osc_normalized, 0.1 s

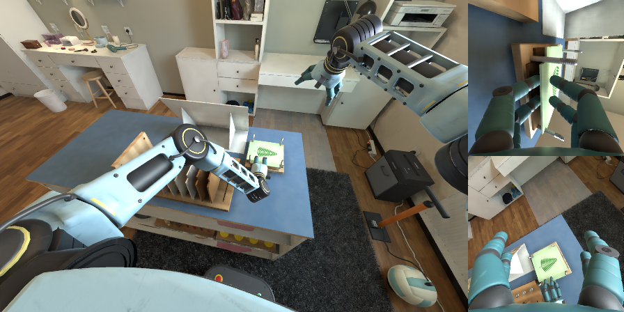R 732 -100 1156, 62 4 -79, -33 -89 -30, 112, tips 19 -66 131, 19 66 131, -19 66 131, -19 -66 131. L 603 39 831, 90 9 -42, 42 4 91, 13, tips 19 14 131, 19 -15 130, -19 -14 131, -19 14 131. Base. Head 17 50. Camera 129 22 1425, 62 19 -76, 29 -96 0

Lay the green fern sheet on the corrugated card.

[0.000, 0.000, 0.000, 0.000, 0.000, 0.000, -1.00, 0.000, 0.000, 0.000, 0.000, 0.000, 0.000, 0.000, 0.000, 0.000, 0.000, 0.000, 0.000, -0.025, -0.001, 0.000, 0.000, 0.000, 0.000, 0.74, 0.000, 0.000, 0.000, 0.000, 0.000, 0.000, 0.000, 0.000, 0.000, 0.000, 0.000, 0.000, 0.000, 0.000, 0.000, 0.000, 0.000]
